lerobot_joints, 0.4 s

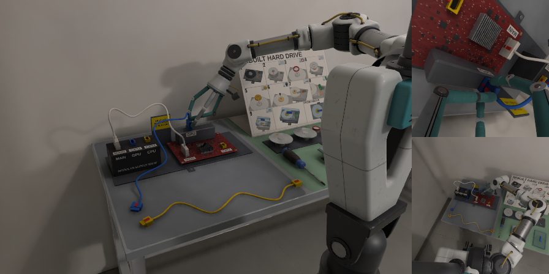R joints 97 35 -107 85 117 -47 -42, 699 -48 86, 12 56 -82, 15 80 58, 31, tips 0 23 183, 19 15 199, -17 10 199. Torso joints 330. Base. Camera -228 540 607, 73 -50 -47, -57 -82 1
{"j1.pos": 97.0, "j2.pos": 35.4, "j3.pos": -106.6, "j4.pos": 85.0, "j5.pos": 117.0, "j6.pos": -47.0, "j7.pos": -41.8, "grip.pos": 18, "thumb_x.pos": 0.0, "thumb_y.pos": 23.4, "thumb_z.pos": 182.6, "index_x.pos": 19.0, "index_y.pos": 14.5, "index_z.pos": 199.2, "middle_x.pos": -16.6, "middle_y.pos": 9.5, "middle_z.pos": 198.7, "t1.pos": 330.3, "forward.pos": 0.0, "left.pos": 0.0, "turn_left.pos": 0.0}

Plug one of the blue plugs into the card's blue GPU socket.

{"j1.pos": 96.2, "j2.pos": 34.8, "j3.pos": -106.9, "j4.pos": 84.2, "j5.pos": 116.5, "j6.pos": -46.8, "j7.pos": -41.8, "grip.pos": 8, "thumb_x.pos": 0.0, "thumb_y.pos": 2.6, "thumb_z.pos": 194.3, "index_x.pos": 16.0, "index_y.pos": 10.8, "index_z.pos": 198.6, "middle_x.pos": -12.7, "middle_y.pos": 8.4, "middle_z.pos": 199.5, "t1.pos": 329.8, "forward.pos": 0.0, "left.pos": 0.1, "turn_left.pos": 0.0}
